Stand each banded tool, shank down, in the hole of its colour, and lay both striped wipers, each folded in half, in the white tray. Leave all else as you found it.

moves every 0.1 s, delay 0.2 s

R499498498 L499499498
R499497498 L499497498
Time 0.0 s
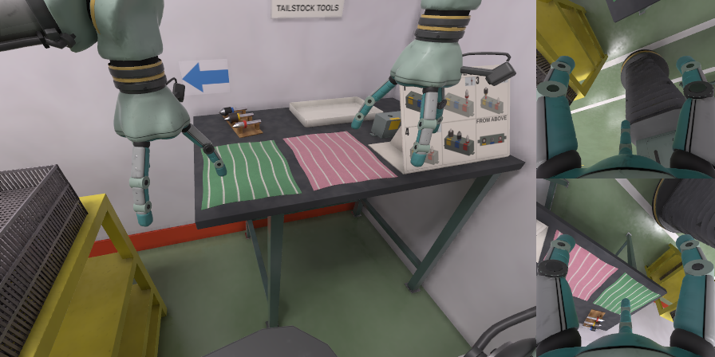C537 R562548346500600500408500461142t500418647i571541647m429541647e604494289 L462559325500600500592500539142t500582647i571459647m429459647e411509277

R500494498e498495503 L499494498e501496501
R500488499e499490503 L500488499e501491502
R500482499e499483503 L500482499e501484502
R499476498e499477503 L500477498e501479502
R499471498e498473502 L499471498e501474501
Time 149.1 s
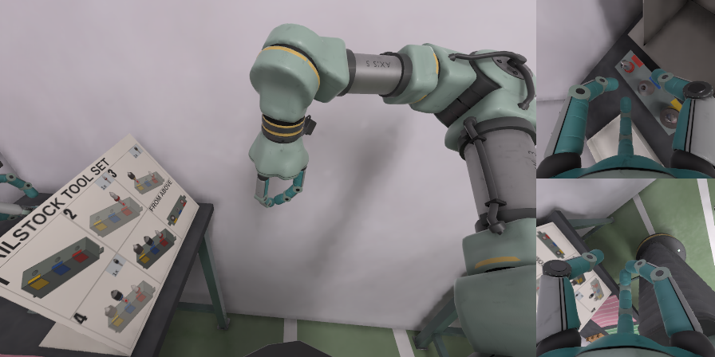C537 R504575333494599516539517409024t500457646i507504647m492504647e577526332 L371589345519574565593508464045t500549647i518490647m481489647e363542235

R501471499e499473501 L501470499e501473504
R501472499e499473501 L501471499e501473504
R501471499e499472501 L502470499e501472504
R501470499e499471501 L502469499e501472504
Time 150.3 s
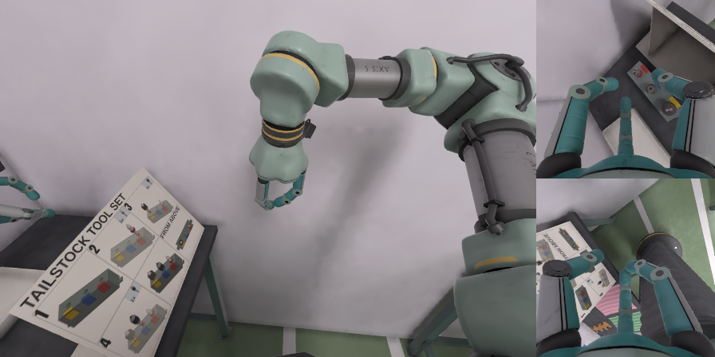C537 R504577333494599516539517409024t500457646i507504647m492504647e577527332 L371591344519574565593508464045t500549647i518490647m481489647e363542235

hold
hold
hold
R501498499 B499499506
B497498516
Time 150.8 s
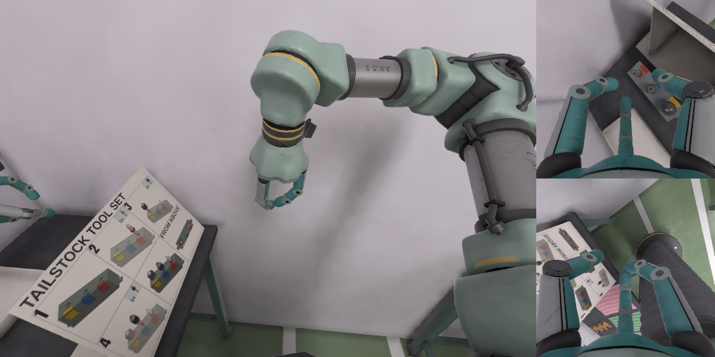C537 R504576333494599516539517409024t500457646i507504647m492504647e577527332 L371590344519574565593508464045t500549647i518490647m481489647e363542235

B495496528
B493494539
B491492550
B489490560
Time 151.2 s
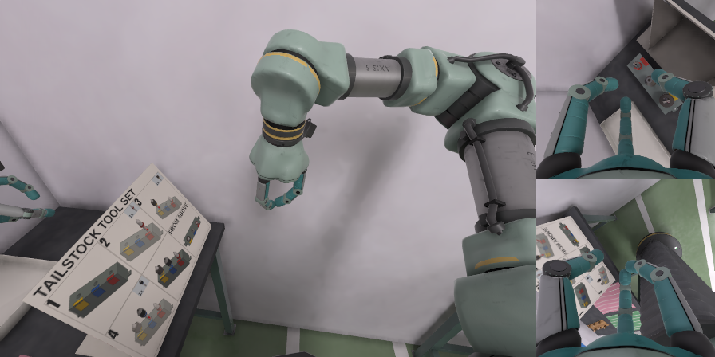C537 R504576333494599516539517409024t500457646i507504647m492504647e579526331 L371591344519574565593508464045t500549647i518490647m481489647e363542237

B488489568
B487488574
B486488578
B486487581
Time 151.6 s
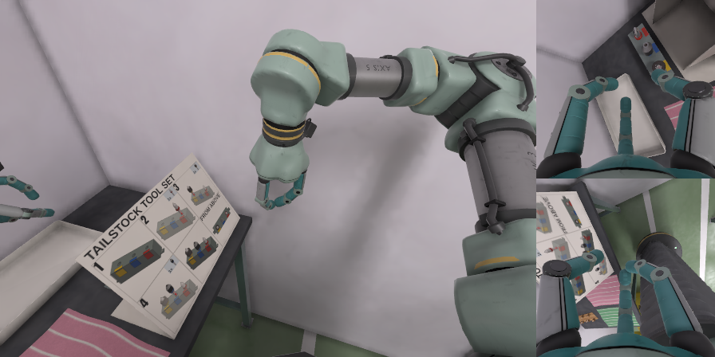C537 R504576333494599516539517409024t500457646i507504647m492504647e580526330 L371590344519574565593508464045t500549647i518490647m481489647e363542239

B486487583
B486486583
B486487580
B487488575
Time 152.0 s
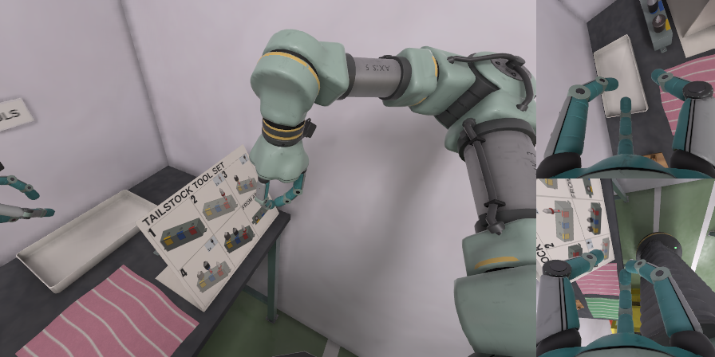C537 R504576333494599516539517409024t500457646i507504647m492504647e580527330 L371590344519574565593508464045t500549647i518490647m481489647e363542240

B488489569
B489490561
B490492553
B492494542
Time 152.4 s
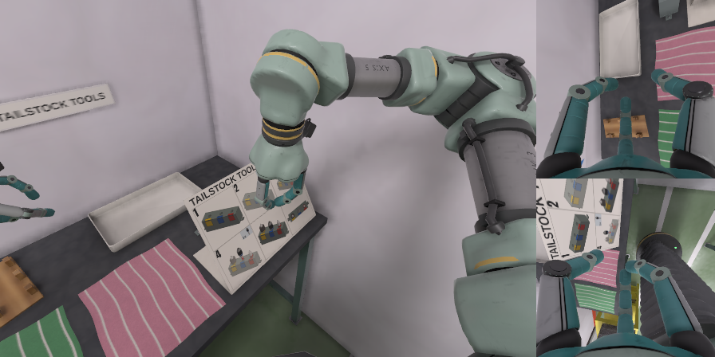C537 R504576333494599516539517409024t500457646i507504647m492504647e579527331 L371590344519574565593508464045t500549647i518490647m481489647e363542239

B494495531
B497497519
hold
hold
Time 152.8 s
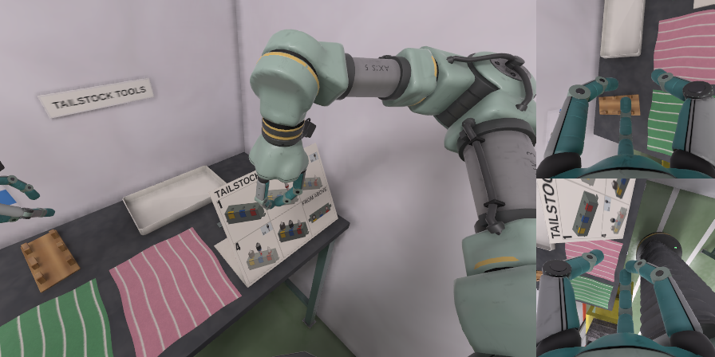C537 R504576334494599516539517409024t500457646i507504647m492504647e578527332 L371590345519574565593508464045t500549647i518490647m481489647e363542237

hold
hold
hold
R501499497 L502498497500499500500
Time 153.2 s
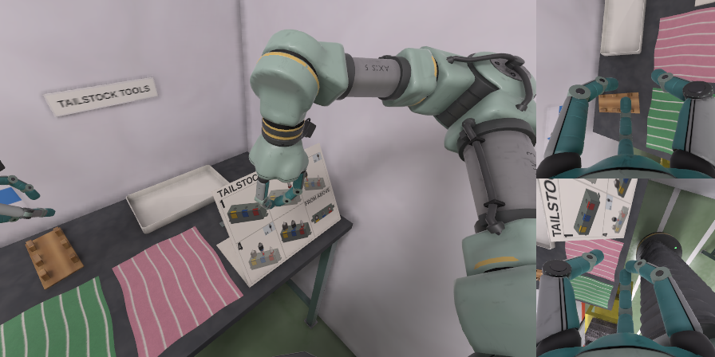C537 R504576333494599516539517409024t500457646i507504647m492504647e577527332 L371591344519574565593508464045t500549647i518490647m481489647e363542235

R497502497 L505501497499496498500
R491506496500499499500 L508505496498491496500
R484510494500498498500 L511509494496486494500
R480513493499498498500 L513512492495481492500
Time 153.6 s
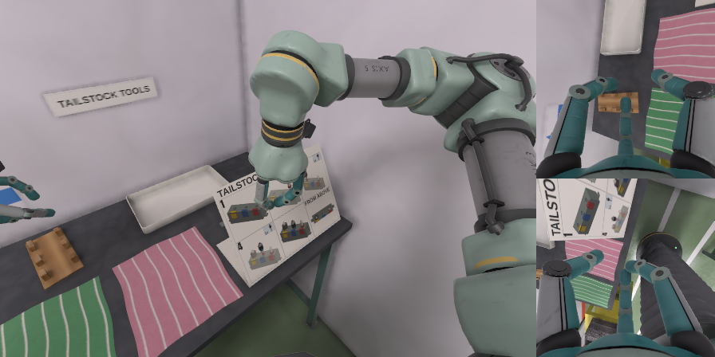C537 R503577333494599516539517409024t500457646i507504647m492504647e577527332 L372591344518574565594507466045t500549647i518490647m481489647e363542235

R478514491500498498500 L514514490494479491500
R478514491500498498500 L515514490494478490500
R478514490500498498500 L515513490494478490500
R479513490499498498500 L515513491494478490500
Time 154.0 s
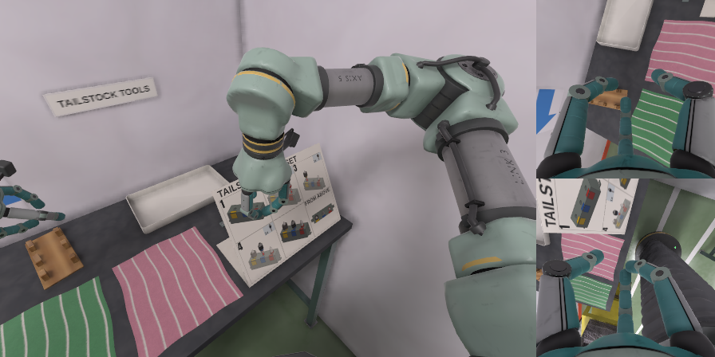C537 R497581331496599515541516410024t500457646i507504647m492504647e569528335 L375595342511576564599497487045t500549647i518490647m481489647e363540234

R479513491499498498500 L515513491494478490500
R479514491499498498500 L514513491494477490500
R479514492500498498500 L514513491494477490500
R479514491500497498500 L514513491494477490500
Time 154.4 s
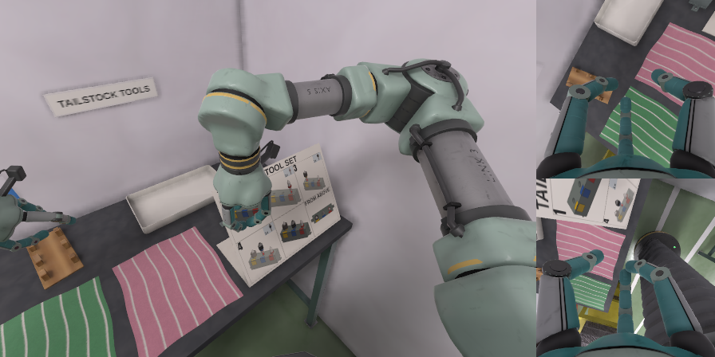C537 R489586328498599514544514411024t500457646i507504647m492504647e560529337 L380600339505580560598485512045t500549647i518490647m481489647e364539235

R479513491 L515513491494478490500
R479513492500497498500 L515513491494478491500
R479514493 L515513491494478491500e505499514
R480516495499498498500 L515513491494478491500
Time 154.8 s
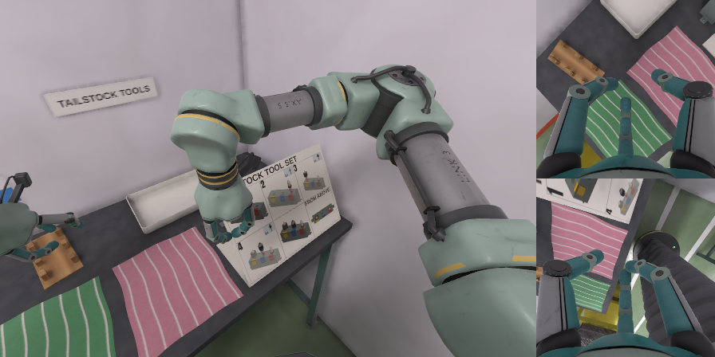C537 R482591325500599514546512412024t500457646i507504647m492504647e550531338 L384605336499584555589476538045t500549647i518490647m481489647e365539237

R481517496499498498500 L515514491494478490500
R482517498499498498500 L515514491494478490500
R482518499500497498500 L515514491494478490500
R483518502500497498500 L515514491494478490500
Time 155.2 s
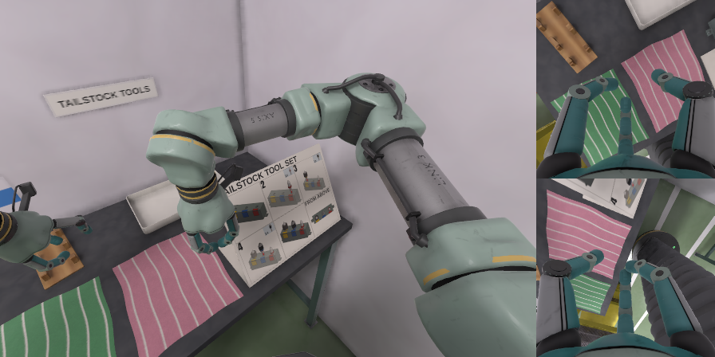C537 R475597324503599513549510413024t500457646i507504647m492504647e541534338 L388611333495587548574471561045t500549647i518490647m481489647e366539241

R484519504500497498500 L515514491494478490500
R485520506500498498500 L515514490493478490500
R487521508500498498500 L515514491494478491500
R487521510500498498500 L515514491494478491500
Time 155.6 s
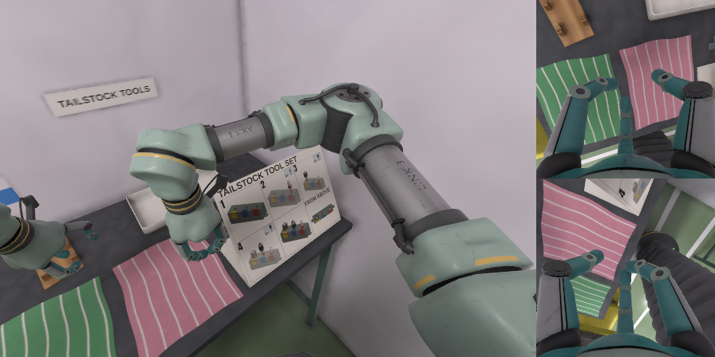C537 R469603325505599513552509415024t500457646i507504647m492504647e534538338 L392616330495591541552468579045t500549647i518490647m481489647e367541244

R489521512500498498500 L514514491494478491500
R490522514500498498500 L514513491494478490500
R491522515500498498500 L514513491493478490500
R491523516499498498500 L514513491494478490500e504508510
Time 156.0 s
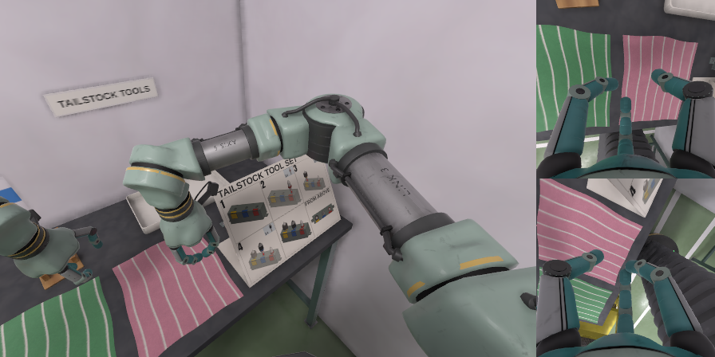C537 R464611329508599513554507416024t500457646i507504647m492504647e528542338 L397621327495594533527470591045t500549647i518490647m481489647e368544247

R491523516499497499500 L514513491494478490500
R492523517500498499500 L513514491494478491500
R492523517500498499500 L514513492494478491500
R492522517500498498500 L514514491494478491500
